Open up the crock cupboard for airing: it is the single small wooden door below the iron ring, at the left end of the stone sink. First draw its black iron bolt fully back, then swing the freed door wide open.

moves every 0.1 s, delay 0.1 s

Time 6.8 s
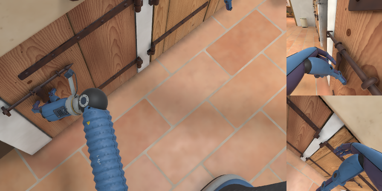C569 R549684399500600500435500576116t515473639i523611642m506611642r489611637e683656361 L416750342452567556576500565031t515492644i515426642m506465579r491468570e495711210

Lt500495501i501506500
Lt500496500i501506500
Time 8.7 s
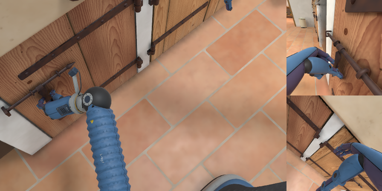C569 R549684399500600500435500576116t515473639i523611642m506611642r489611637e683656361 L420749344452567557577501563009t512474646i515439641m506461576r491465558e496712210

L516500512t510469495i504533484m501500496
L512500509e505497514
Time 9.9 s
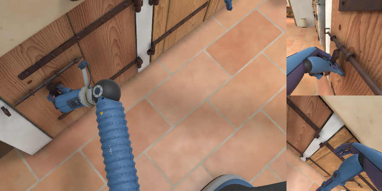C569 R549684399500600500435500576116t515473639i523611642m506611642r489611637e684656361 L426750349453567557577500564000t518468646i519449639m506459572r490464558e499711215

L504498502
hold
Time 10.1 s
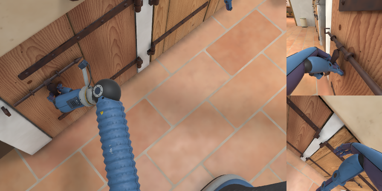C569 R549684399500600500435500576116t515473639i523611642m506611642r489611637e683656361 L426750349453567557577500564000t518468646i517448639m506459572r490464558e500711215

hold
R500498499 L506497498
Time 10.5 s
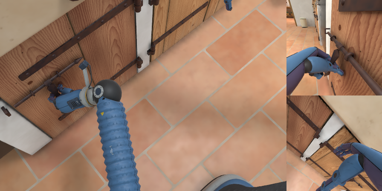C569 R549684399500600500435500576116t515473639i523611642m506611642r489611637e683656361 L427750348453568556577500564000t519468646i516447639m507459571r490464558e500712215

L523492484501495501500
L529492480501493501500e518509490
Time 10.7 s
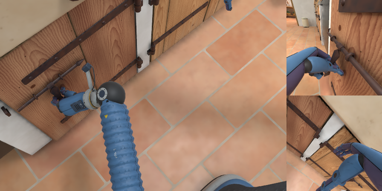C569 R549684399500600500435500576116t515473639i523611642m506611642r489611637e683656361 L430749345451568555575500566000t519468646i516447640m507459571r490464558e502713213

R501498499 L535493478501491501500e522509491
L538494478501490501500e527509494
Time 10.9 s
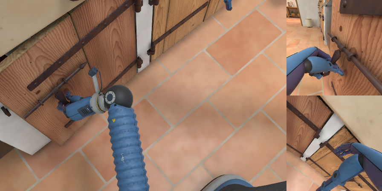C569 R549684399500600500435500576116t515473639i523611642m506611642r489611637e683656361 L436749340448567553572500570001t520468646i516446640m507459571r490464558e505715209

L540495479500489500500t502468494e529508496
L541495482500489500500t498467493i504534481e529507499
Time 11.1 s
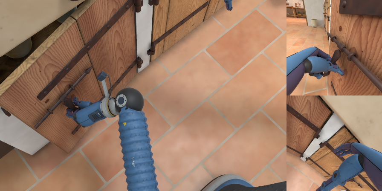C569 R549684399500600500435500576116t515473639i523611642m506611642r489611637e684656361 L443749334445567549566500575000t520468646i516445640m507459571r490464558e511717207

L541495484500490501500
L538494487500491501500
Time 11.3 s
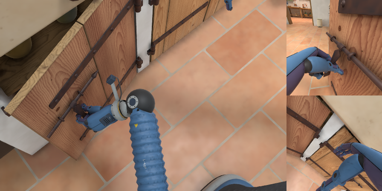C569 R549684399500600500435500576116t515473639i523611642m506611642r489611637e684656361 L451749330442568545560499580000t519466646i517447639m507459571r490464558e517719205

L534494490500492501500i503531484m500502498e515502502
L528493493500494502500e505500503
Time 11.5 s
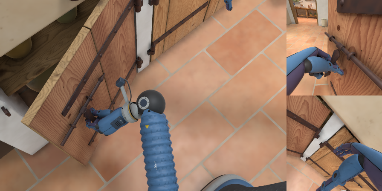C569 R549684399500600500435500576116t515473639i523611642m506611642r489611637e684656361 L458749326439568541555499584000t519467646i517448639m507459571r490464558e523721204

L522493496499496502500e500499504
L516493498499497501500e499499505
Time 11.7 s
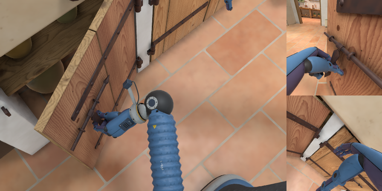C569 R549684399500600500435500576116t515473639i523611642m506611642r489611637e684656361 L463749324437567538551499586000t519467646i517448639m507459571r490464558e524721204

L511493500
hold
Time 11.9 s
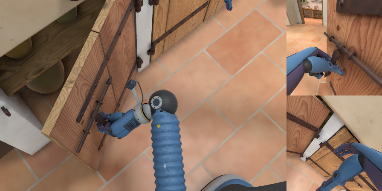C569 R549684399500600500435500576116t515473639i523611642m506611642r489611637e684656361 L466749323436567537549499587000t519467646i516448639m508459571r490464558e524721204

hold
hold
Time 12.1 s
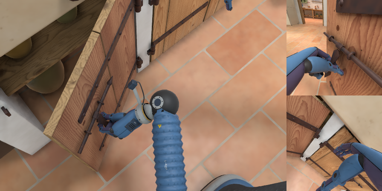C569 R549684399500600500435500576116t515473639i523611642m506611642r489611637e684656361 L466749323436567537549499587000t519467646i516448639m508459571r490464558e524721204

L501494501t499483498i501516494m500501499
L500495500t500499500i500501500m500500499
L501496499t500501500i501500500m500499500
L503496498i501501500m500499500
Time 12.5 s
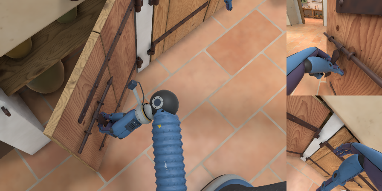C569 R549684399500600500435500576116t515473639i523611642m506611642r489611637e684656361 L466749323436567537549499587000t519468646i516446639m508460571r490464558e524721203

L505496497t499500500i500502499m500501500e496499500
L506496496t499500500i500501499m500501500e493499499
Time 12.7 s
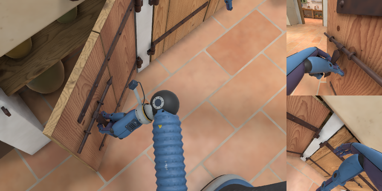C569 R549684399500600500435500576116t515473639i523611642m506611642r489611637e684656361 L467749323436567537550500587003t520470646i517444640m508459571r490464558e524721203

L507496495t499504500i500498499r500500501e496500498
L508497494t497513499i500489501m499501502r500502506e500501497
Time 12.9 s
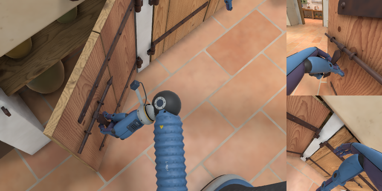C569 R549684399500600500435500576116t515473639i523611642m506611642r489611637e683656361 L468748322436567537550500587004t520471646i516444640m508460571r490464558e523721202

L508497493t495519498i499482502m499504507r501504508
L508496493t495521497i499483502m499502505r501503508
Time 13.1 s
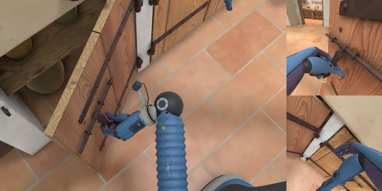C569 R549684399500600500435500576116t515473639i523611642m506611642r489611637e683657361 L469748322436567537550500587008t519474646i516442639m507460571r490465558e523721201

L508496494t498513498i499487501m500503506r500501506
L507496496m500502504r500500504
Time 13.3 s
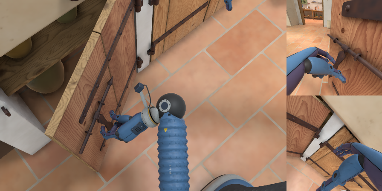C569 R549684399500600500435500576116t515473639i523611642m506611642r489611637e683657361 L471747320436567537550500587031t515491644i516426641m506463576r491468566e524721200

L504497498t500501500m500501501
L502497499i500501500m500501501
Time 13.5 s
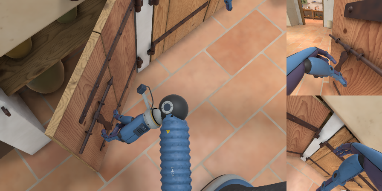C569 R549684399500600500435500576116t515473639i523611642m506611642r489611637e683657361 L473747319436567537550500587039t515497643i515420642m506465579r491468569e525722199

Lr500500501
hold
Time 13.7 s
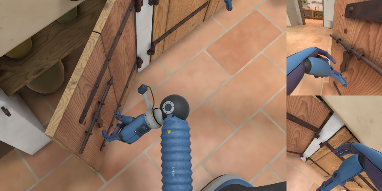C569 R549684399500600500435500576116t515473639i523611642m506611642r489611637e683656361 L473747319436567537550500587039t515497643i515420642m506465579r491468570e525722199

hold
Lt500503500i501495501m500500505r500501501
Lt500512500i503485502m499494528r500502515
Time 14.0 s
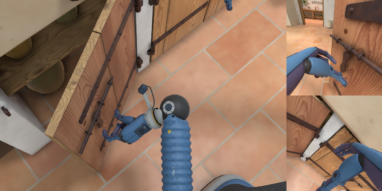C569 R549684399500600500435500576116t515473639i523611642m506611642r489611637e683656361 L473747319436567537550500587039t515497643i515421642m506465580r491468570e525722199

Lt500520498i506475501m498468551r498484548
Lt500525495i506476499m499441552r497447562
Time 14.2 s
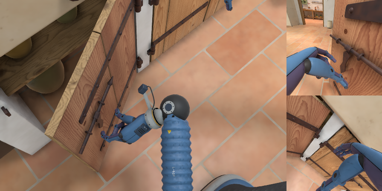C569 R549684399500600500435500576116t515473639i523611642m506611642r489611637e683656361 L473746319436567537550500587046t515501644i516414643m506465591r491470575e525722199

Lt500519495i504485498m501433529r498421544
Lt500510497r500440515
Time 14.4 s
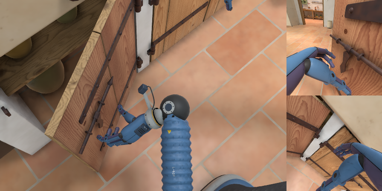C569 R549684399500600500435500576116t515473639i523611642m506611642r489611637e683656361 L473746319436567537550500587100t515521641i522393643m505419640r489433633e525722199

Li501498500
Lr501493498
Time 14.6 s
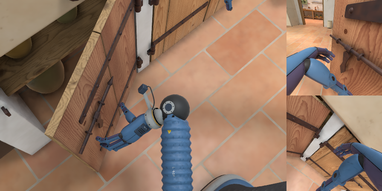C569 R549684399500600500435500576116t515473639i523611642m506611642r489611637e683656361 L473746319436567537550500587116t515526639i522390642m506391642r489392639e525722199

L499499498
L498499491500503500500
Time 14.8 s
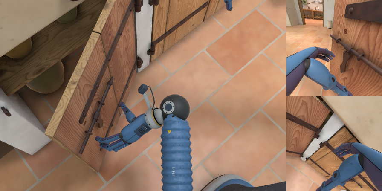C569 R549684399500600500435500576116t515473639i523611642m506611642r489611637e683656361 L473746319436567537550500587116t515527639i523389642m506390642r489389637e525722199

L497498481500508500500
L495499471501513500500e482503453
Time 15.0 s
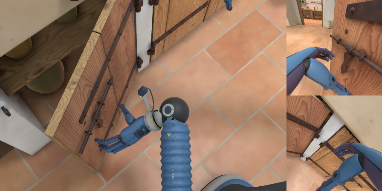C569 R549684399500600500435500576116t515473639i523611642m506611642r489611637e683656361 L473746317437567539553501585116t515527639i523389642m506390642r490389637e524722197

L494499464501516500500e476500441
L494499460500518500500e473496435
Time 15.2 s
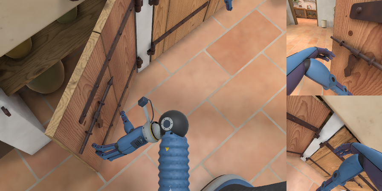C569 R549684399500600500435500576116t515473639i523611642m506611642r489611637e683657361 L472746312440567544559500581116t515527639i523389642m506390642r490389637e521723187

L493498459500519500500e471491432
L490499461500520500500e467486433
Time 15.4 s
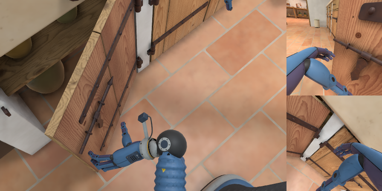C569 R549684399500600500435500576116t515473639i523611642m506611642r489611637e683656361 L471747302448567553571500570116t515527639i523389642m506390642r490389637e515722173

L485499465500520500500e463480438
L479499471500519500500e459475445
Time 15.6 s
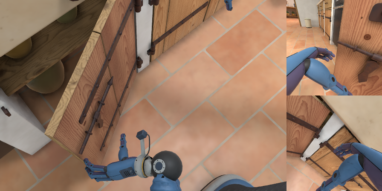C569 R549684399500600500435500576116t515473639i523611642m506611642r489611637e683656361 L469747295457567560581500558116t515527639i523389642m506389642r490389637e508719158

L474498478501519500500e456472453
L472498487501520500500e455471464
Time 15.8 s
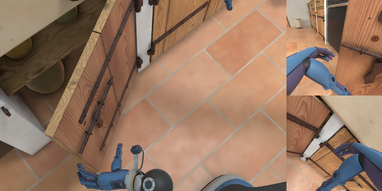C569 R549684399500600500435500576116t515473639i523611642m506611642r489611637e683656361 L466747290463567564587500550116t515527639i523389642m506389642r490389637e499714146

L473498496500520500500e457471474
L479497504500519500500e461473485
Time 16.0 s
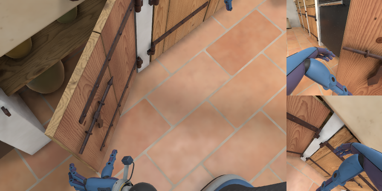C569 R549684399500600500435500576116t515473639i523611642m506611642r489611637e683657361 L459747288475567570594500533116t515527639i523389642m506389642r490389637e490708138

L489498508500519500500e466476491
L502499508500520499500e472480492
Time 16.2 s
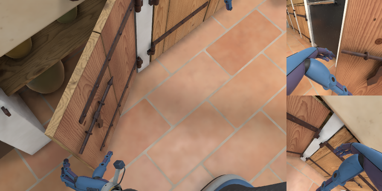C569 R549684399500600500435500576116t515473639i523611642m506611642r489611637e684656361 L456746289485567573598500519116t515527639i523389642m506389642r490389637e481702134

L514498505501520499500e477481491
L527498498501519500500e482481487
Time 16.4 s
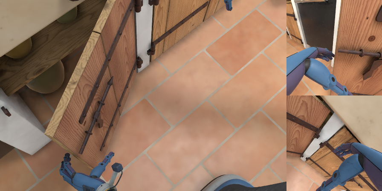C569 R549684399500600500435500576116t515473639i523611642m506611642r489611637e684656361 L458747291497567574600500505116t515527639i523389642m506389642r490389637e475697132

R500497499 L536498490500519500500t500497501i500502500m500502500r500503500
L545499485500520500500t500495502m500504501r500506500
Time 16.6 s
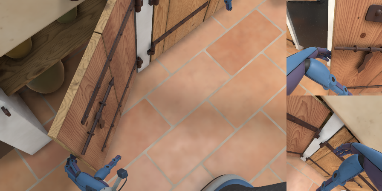C569 R549684399500600500435500576116t515473639i523611642m506611642r489611637e684656361 L465746290506567574600501491116t515527639i523387642m506388642r490389637e471693129

L548499483500519500500t500486505i500510502m500504501e491484482
L550499484500517499500t500473507i499517502m500510500r500504500e493488486
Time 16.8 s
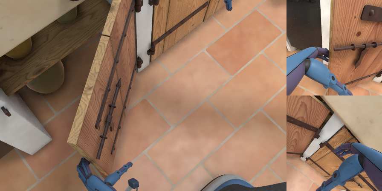C569 R549684399500600500435500576116t515473639i523611642m506611642r489611637e684656361 L475746286517567572597501477116t515523640i523391642m506391642r490393637e469689125

L551499487501515499500t500471506i499519502m500511500r500506501e497493491
L553499490501514499500t501472503i499519501m500510500r500507501
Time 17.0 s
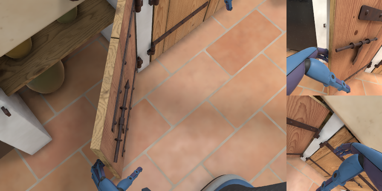C569 R549684399500600500435500576116t515473639i523611642m506611642r489611637e684656361 L486746283525567569594500465091t515505646i522400644m506398642r490395637e468687121

L554498494500513500500m500504500r500506501
L554499497500512500500t500490496i500510498m500510499
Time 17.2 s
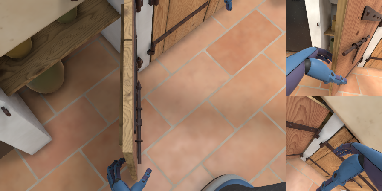C569 R549684399500600500435500576116t515473639i523611642m506611642r489611637e683657361 L498746281532567567590500456064t516487647i522413644m506403643r490400638e468686120

L554499500500511500500t499527496i501495498m500501500r500500499e507510508
L553499504500510499500t499527496m500502500r500503499e506512514
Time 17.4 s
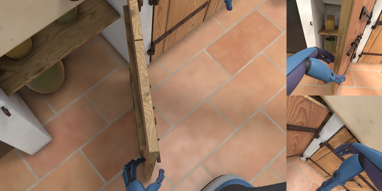C569 R549684399500600500435500576116t515473639i523611642m506611642r489611637e683657361 L510747280537567564586500449055t516483646i522418643m506409642r490402638e470688120

L553498508500510499500t500517498i501499499m500501500r500506500e508515518
L553499512500511500500t500497499i500512499m500504499r500509500e508518523
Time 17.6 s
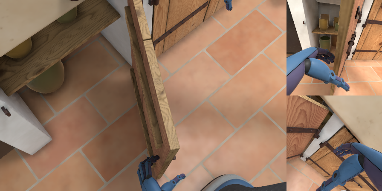C569 R549684399500600500435500576116t515473639i523611642m506611642r489611637e683656361 L522747282542567561582500443085t515509644i522409642m506407642r490404637e472691123

L553498516500511500500t500496501r500510500e508519528
L551499519500511499500t500498500i500508500m500501500r500510500e508520533
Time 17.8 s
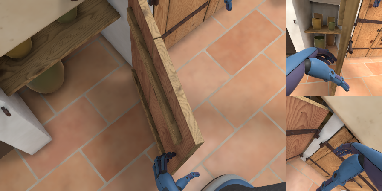C569 R549684399500600500435500576116t515473639i523611642m506611642r489611637e683656361 L534747284547567557577500437076t515506644i522418642m506410642r490410637e474694127

L549498522500511500500t500498501m500502500r500505500e507519536
L548499524500510500500t500496500e507519541
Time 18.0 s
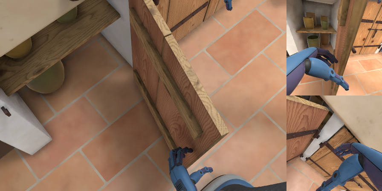C569 R549684399500600500435500576116t515473639i523611642m506611642r489611637e683656361 L545747288551567553572500431073t515505644i522422642m506411642r490417638e476699134

L546498527500510500500t500503497i501496501m500503501e507517544
L543498528500510499500t500501497i501496500m500505500e507515545
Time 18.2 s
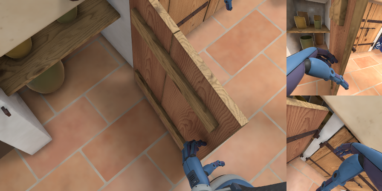C569 R549684399500600500435500576116t515473639i523611642m506611642r489611637e683657361 L555747294555567550567500426070t515503644i522422642m506412642r490417637e478703142

L538498528500509499500t500497499m500505500e505512545
L533499525500508500500t500497501i500503500m500502500e504510542
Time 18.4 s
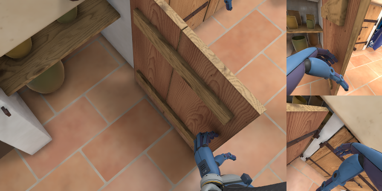C569 R549684399500600500435500576116t515473639i523611642m506611642r489611637e683656361 L565747300559567546562500421073t515505642i523419642m506416642r490417637e480707152

L528498523500507500500t500485504i499510499m500506500e503507539
L523498520500506500500t500498500i500499500m500501500
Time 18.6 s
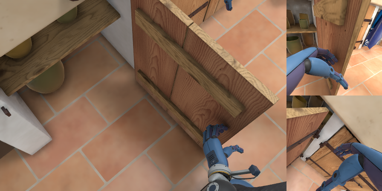C569 R549684399500600500435500576116t515473639i523611642m506611642r489611637e683657361 L572747305561567542557500418067t515501643i523421642m506417642r490417637e481709161

L519497518500506500500t500495501i500499500m500502500
L514498513500504500500t500504498i500494500m500498500
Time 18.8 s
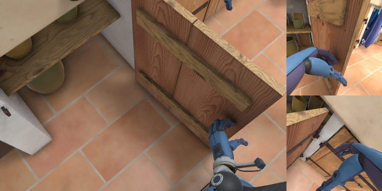C569 R549684399500600500435500576116t515473639i523611642m506611642r489611637e683656361 L577747309563567539553500416061t515497644i523422642m506420642r490417637e482710168

L509498508500502500500
L505499503500501500500t500503499i500497500
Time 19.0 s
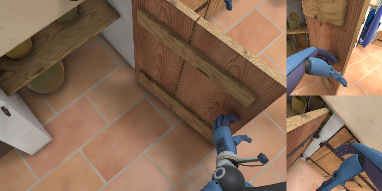C569 R549684399500600500435500576116t515473639i523611642m506611642r489611637e683656361 L579747312564567538551500414063t515497643i523420642m506419642r490417637e483711173

L501498501
hold
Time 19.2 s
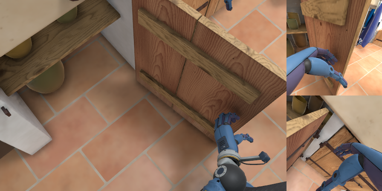C569 R549684399500600500435500576116t515473639i523611642m506611642r489611637e683657361 L580747312564567537551500414065t515499643i523418642m506418642r490417637e483711174

hold
L494498493e492496496
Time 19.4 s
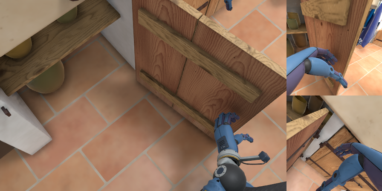C569 R549684399500600500435500576116t515473639i523611642m506611642r489611637e683656361 L580747312564567537551500414066t515499643i523418642m506418642r490417637e483711174

L487498486
L479498481
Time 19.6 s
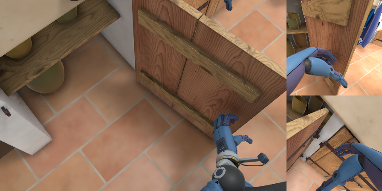C569 R549684399500600500435500576116t515473639i523611642m506611642r489611637e683657361 L578746311564567537551500414066t515499643i523418642m506418642r490417637e482710174

L473497478
L468496478e474482476
